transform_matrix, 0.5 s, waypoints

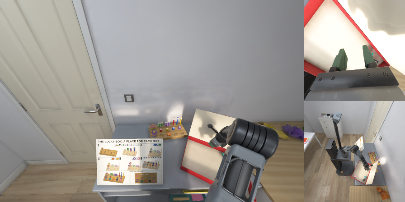R 507 -291 140, 34 -2 -94, 49 -85 19, 44. Base. Camera 30 167 808, 85 1 -53, 1 -100 0
matrix: 0.805 0.489 0.336 0.507 0.525 -0.851 -0.016 -0.291 0.278 0.190 -0.942 0.140; gripper: 0.044
base: 0.000 0.000 0.000

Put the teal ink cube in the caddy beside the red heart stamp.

matrix: 0.933 -0.084 0.350 0.482 -0.075 -0.996 -0.040 -0.400 0.352 0.011 -0.936 0.083
